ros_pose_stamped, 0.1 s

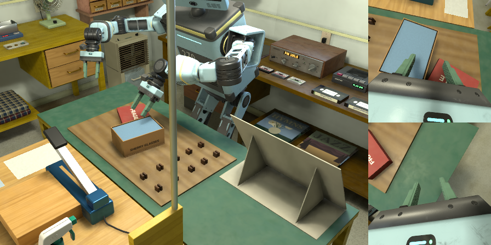R 532 -325 131, 37 33 -87, 66 -75 0, 50. L 563 121 133, 67 -5 -74, -7 -100 0, 70. Base. Camera 1376 1313 966, -57 -63 -53, -74 67 0
right_pose: {position: {x: 0.5323, y: -0.3249, z: 0.1311}, orientation: {x: -0.904, y: -0.340, z: -0.242, w: 0.092}}
right_gripper: {position: 0.0496}
left_pose: {position: {x: 0.5628, y: 0.1212, z: 0.1327}, orientation: {x: 0.933, y: -0.034, z: 0.359, w: 0.011}}
left_gripper: {position: 0.0697}
base: {forward: 0.0000, left: 0.0000, turn_left: 0.000}

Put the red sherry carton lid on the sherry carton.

right_pose: {position: {x: 0.5325, y: -0.3247, z: 0.1312}, orientation: {x: -0.904, y: -0.340, z: -0.241, w: 0.092}}
left_pose: {position: {x: 0.5629, y: 0.1211, z: 0.1325}, orientation: {x: 0.933, y: -0.034, z: 0.358, w: 0.011}}
base: {forward: 0.0024, left: -0.0093, turn_left: 0.095}
